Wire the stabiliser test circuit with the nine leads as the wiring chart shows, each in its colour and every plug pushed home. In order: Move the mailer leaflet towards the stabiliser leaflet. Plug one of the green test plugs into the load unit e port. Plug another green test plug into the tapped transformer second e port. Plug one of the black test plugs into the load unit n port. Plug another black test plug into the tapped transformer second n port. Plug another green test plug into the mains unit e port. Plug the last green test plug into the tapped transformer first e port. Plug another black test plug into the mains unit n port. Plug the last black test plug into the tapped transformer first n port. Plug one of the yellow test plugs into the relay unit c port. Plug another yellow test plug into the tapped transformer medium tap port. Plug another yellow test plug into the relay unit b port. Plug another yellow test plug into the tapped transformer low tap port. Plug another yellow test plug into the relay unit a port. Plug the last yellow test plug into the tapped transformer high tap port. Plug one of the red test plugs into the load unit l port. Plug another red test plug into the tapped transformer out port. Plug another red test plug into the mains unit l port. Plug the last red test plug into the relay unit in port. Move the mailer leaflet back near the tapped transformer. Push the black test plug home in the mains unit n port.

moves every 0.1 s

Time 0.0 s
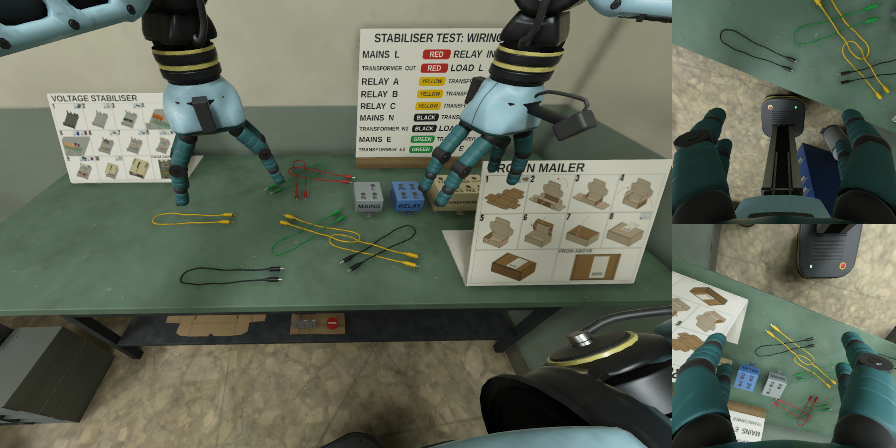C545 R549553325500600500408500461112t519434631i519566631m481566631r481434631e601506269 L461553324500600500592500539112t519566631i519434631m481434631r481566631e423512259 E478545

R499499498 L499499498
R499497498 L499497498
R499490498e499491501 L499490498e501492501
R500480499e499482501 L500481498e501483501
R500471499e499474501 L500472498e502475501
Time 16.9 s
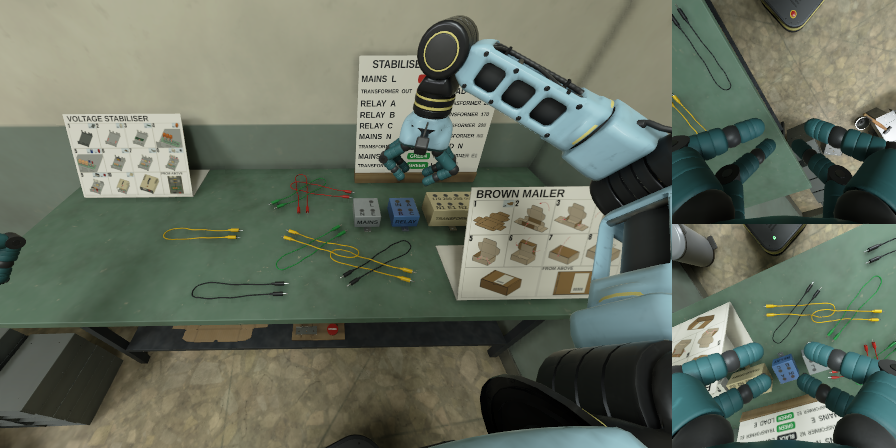C545 R538573352500600500406500534033t519476609i519524609m481520613r481480613e595543307 L385573288500600500458500409032t519524609i519476609m481483631r481516631e376546217 E478545

Rm500494503r500506503
Rm500494503r500506503
Rm500494503r500506503
Rm500493503r500507503
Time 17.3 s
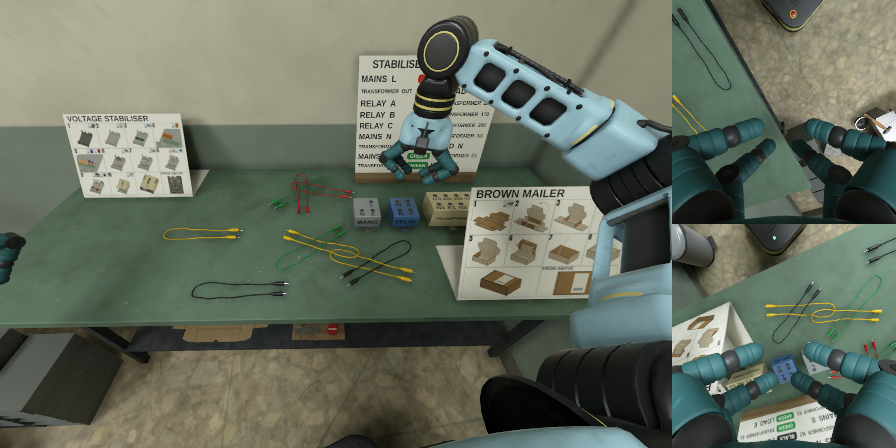C545 R538573352500600500406500534033t519476609i519524609m481514616r481486616e595543307 L385573288500600500458500409032t519524609i519476609m481483631r481516631e376546217 E478545

Rm500493502r500507502
Rm500493502r500507502
Rm500495502r500505502
Rm500498503r500502503
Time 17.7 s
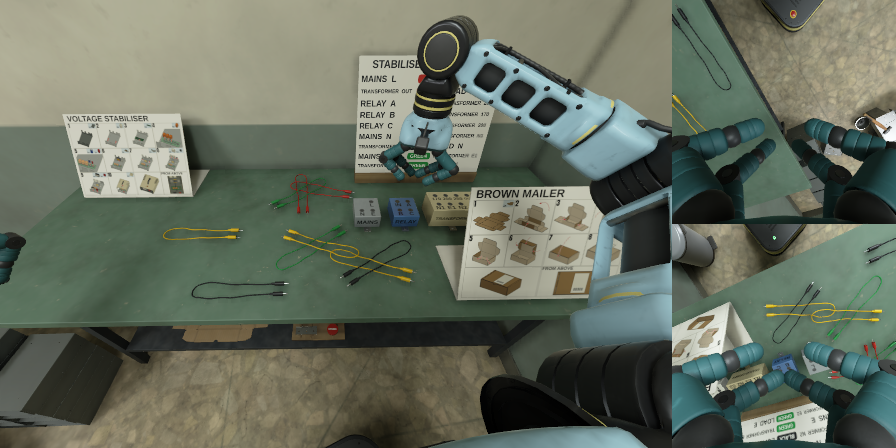C545 R538573352500600500406500534033t519476609i519524609m481507619r481493619e595543307 L385573288500600500458500409032t519524609i519476609m481483631r481516631e376546217 E478545

Rm500500504r500500504
Rm500501504r500499504
Rm500498503r500502503
Rm500503504r500497504
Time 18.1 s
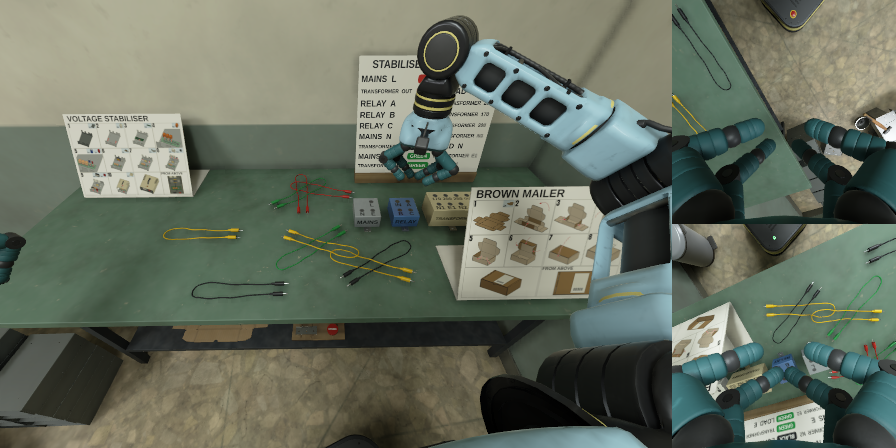C545 R538573352500600500406500534033t519476609i519524609m481507624r481493624e595543307 L385573288500600500458500409032t519524609i519476609m481483631r481516631e376546217 E478545

Rm500505504r500495504
Rm500506504r500494504
Rm500506504r500494504
Rm500505504r500495504
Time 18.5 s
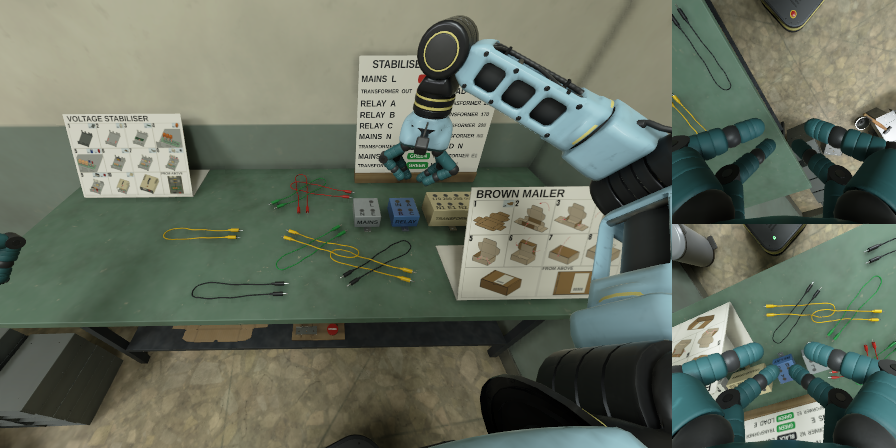C545 R538573352500600500406500534033t519476609i519524609m481513629r481487629e595543307 L385573288500600500458500409032t519524609i519476609m481483631r481516631e377546217 E478545

Rm500504503r500496503
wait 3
Lt500501503i500498503m500497501r500503501
Lt500510513i500489513m500486504r500515504
Lt500524520i500474521m500468504r500532504
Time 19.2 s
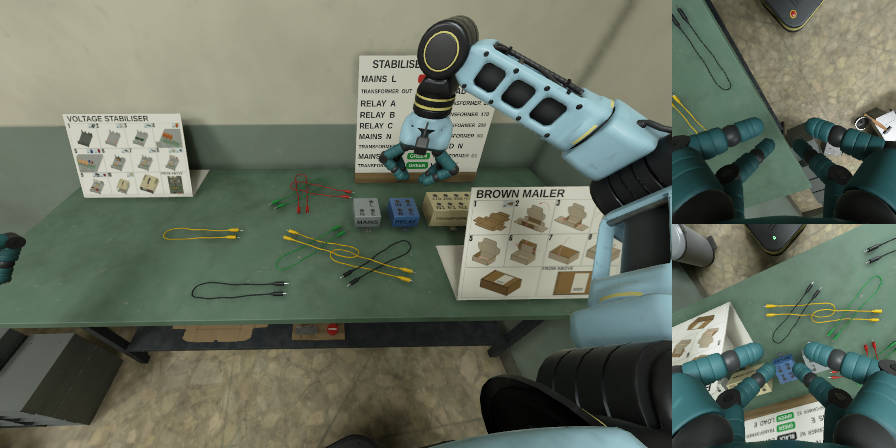C545 R538573352500600500406500534033t519476609i519524609m481517631r481483631e595543307 L385573288500600500458500409037t519527613i519474612m481480632r481519632e376546217 E478545

Lt500536518i500466519m500457500r500543500
Lt500531510i500468512m500462497r500538497
Li500481505
Lt500508500i500489501
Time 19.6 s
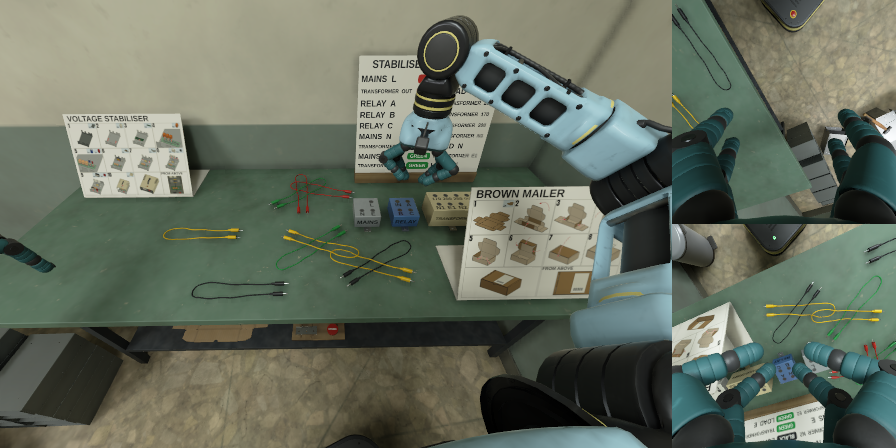C545 R538573352500600500406500534033t519476609i519524609m481517631r481483631e595543307 L385573288500600500458500409109t519564631i519438632m481439633r481561633e377546217 E478545

hold
Lt500501500m500498499
Li500499499 B501499498
B504496491
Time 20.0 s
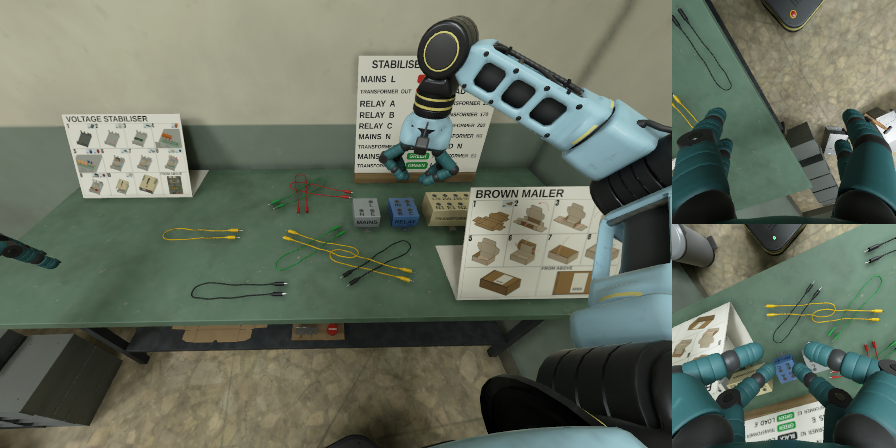C545 R538573352500600500406500534033t519476609i519524609m481517631r481483631e595543307 L385573288500600500458500409112t519566631i519434632m481434631r481565631e377546217 E478545

R501500500 B509491481
B514487471
R504502503500500500500 B519482462
L503499502 B523477453
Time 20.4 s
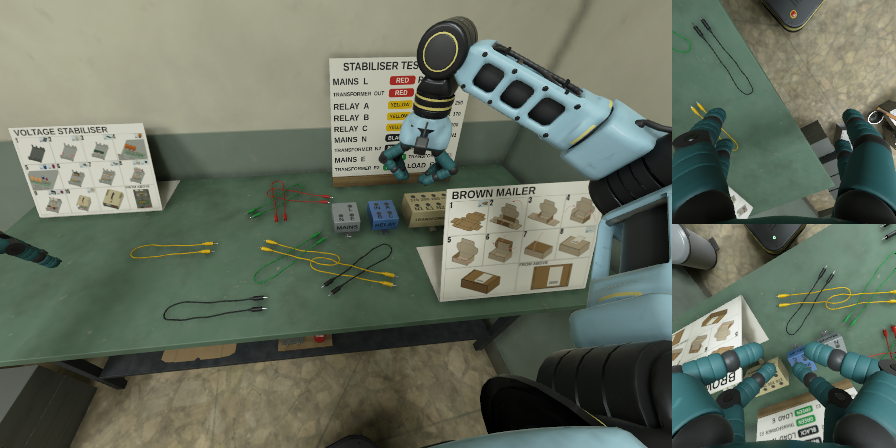C544 R538573353500600500406500534033t519476609i519524609m481517631r481483631e593543308 L385573289501600500458500409112t519566631i519434631m481434631r481565631e377546214 E478545

B526473445
B529470438
B532467432
B534465426
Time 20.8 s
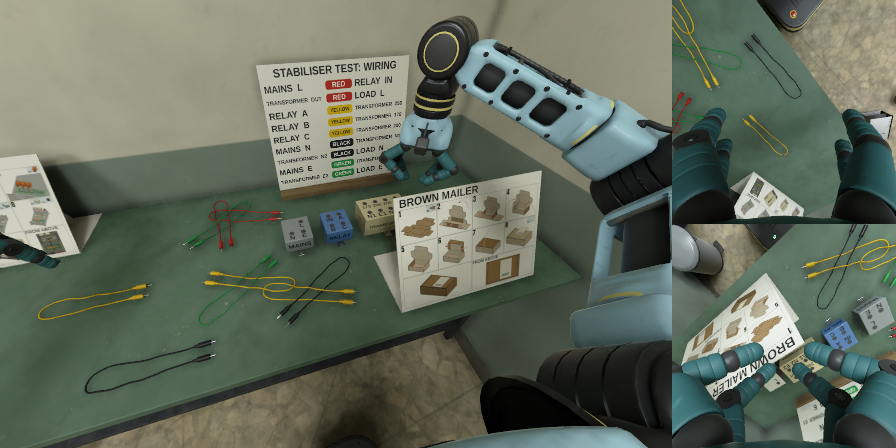C545 R538573352500600500406500534033t519476609i519524609m481517631r481483631e592543307 L385573288500600500458500409112t519566631i519434631m481434631r481565631e376546211 E478545

B535463422
R502500500 B537461420
B537460419
B537460419
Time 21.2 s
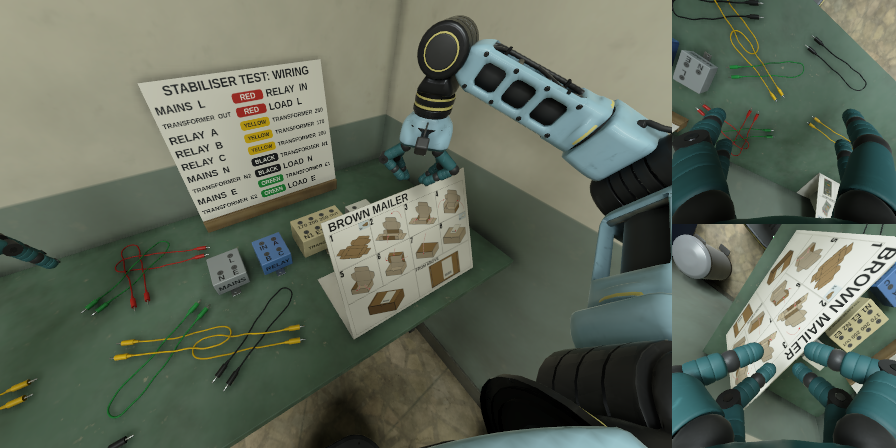C545 R538573352500600500406500534033t519476609i519524609m481517631r481483631e591543307 L385573288501600500458500409112t519566631i519434631m481434631r481565631e376546210 E478545

B537461420
B536463423
B534465427
B532467431
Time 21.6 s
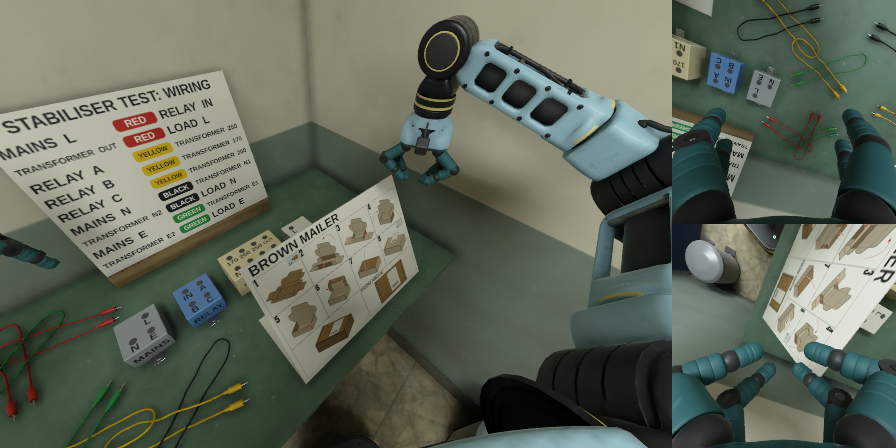C545 R538573352500600500406500534033t519476609i519524609m481517631r481483631e592543306 L385573288500600500458500409112t519566631i519434631m481434631r481565631e376546211 E478545

B529470437
B526473445
B522477453
B518482461
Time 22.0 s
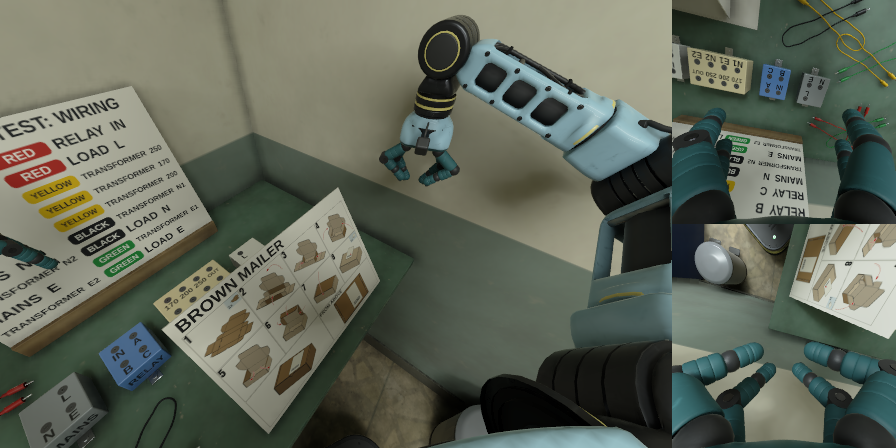C545 R538573352500600500406500534033t519476609i519524609m481517631r481483631e592543306 L385572288500600500458500409112t519566631i519434631m481434631r481565631e376546213 E478545

B514487470
B510491480
B505496491
hold
